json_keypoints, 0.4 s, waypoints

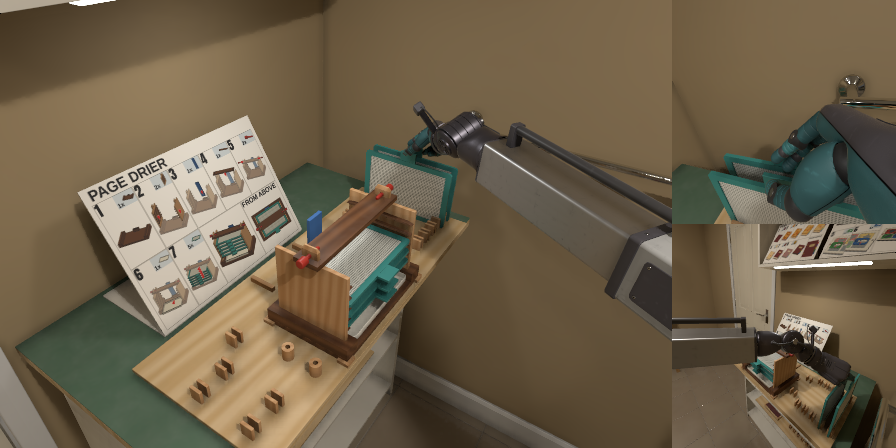R 901 -401 201, 71 3 -70, 13 -99 10, 17, tips 15 31 122, 23 63 123, 6 63 123, -8 31 78, -18 32 70. Base. Camera 351 481 695, 54 -61 -57, -74 -67 2
{"arm": {"points": [815.0, -404.3, 285.1, 898.2, -382.9, 199.4, 903.1, -419.0, 202.9], "thumb": [14.8, 31.4, 121.8], "index": [23.5, 62.8, 122.9], "middle": [6.4, 63.1, 123.0], "ring": [-8.3, 31.5, 78.2], "little": [-18.3, 32.0, 70.5]}, "base": [0.0, 0.0, 0.000]}

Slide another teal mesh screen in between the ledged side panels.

{"arm": {"points": [817.5, -405.6, 261.5, 900.8, -385.8, 175.7, 905.4, -419.3, 179.2], "thumb": [14.8, 33.4, 121.7], "index": [23.5, 59.8, 122.9], "middle": [6.4, 61.1, 123.0], "ring": [-8.3, 31.3, 77.6], "little": [-17.4, 32.4, 70.0]}}
